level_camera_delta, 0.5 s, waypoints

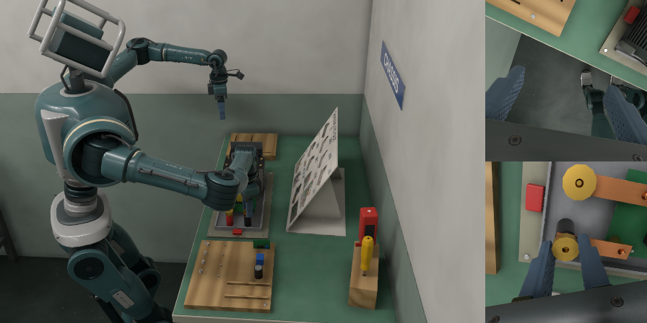R -24 940 1264, 0 100 0, -30 0 95, 25. L -116 780 1698, 0 100 0, 11 0 -99, 84. Base. Camera 995, -2 51 86, 100 4 0

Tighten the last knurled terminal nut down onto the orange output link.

R500501498500635501475 L500500500
